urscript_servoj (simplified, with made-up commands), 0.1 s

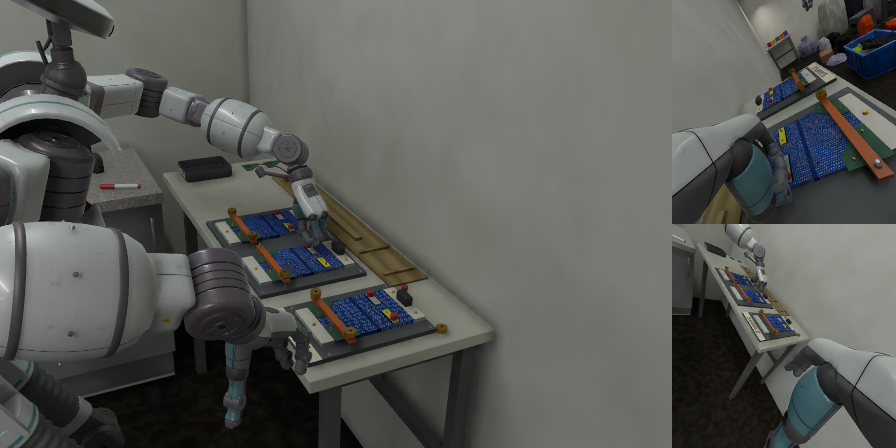R joints 96 132 -86 134 120 -46 -47, 294 -532 195, 0 0 -100, 83 56 1, 119, tips 21 -14 152, 30 130 154, 6 130 155. L joints 99 56 -94 100 107 -45 -48, 672 182 20, 1 -3 -100, -19 98 -3, 0, tips 24 -49 131, 28 -63 133, 9 -55 80. Torso joints 464. Base. Camera 41 -1286 824, 39 82 -42, 91 -42 2
right: servoj([1.6842, 2.3088, -1.4990, 2.3303, 2.0927, -0.7978, -0.8245])
right: rq_move(0)
right: set_thumb([0.021, -0.014, 0.152])
right: set_index([0.030, 0.130, 0.154])
right: set_middle([0.006, 0.130, 0.155])
left: servoj([1.7358, 0.9762, -1.6380, 1.7481, 1.8688, -0.7894, -0.8374])
left: rq_move(255)
left: set_thumb([0.024, -0.049, 0.131])
left: set_index([0.028, -0.063, 0.133])
left: set_middle([0.009, -0.055, 0.080])
set_torso([0.464])
set_base([0.000, 0.000, 0.0000])

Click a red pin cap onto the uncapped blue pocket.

right: servoj([1.6843, 2.3074, -1.4933, 2.3300, 2.0938, -0.7995, -0.8210])
left: servoj([1.7299, 0.9742, -1.6374, 1.7463, 1.8644, -0.7884, -0.8388])
left: rq_move(254)
left: set_thumb([0.027, -0.068, 0.122])
left: set_index([0.032, -0.046, 0.123])
left: set_middle([0.009, -0.055, 0.079])
set_torso([0.463])
set_base([0.000, 0.000, -0.0005])
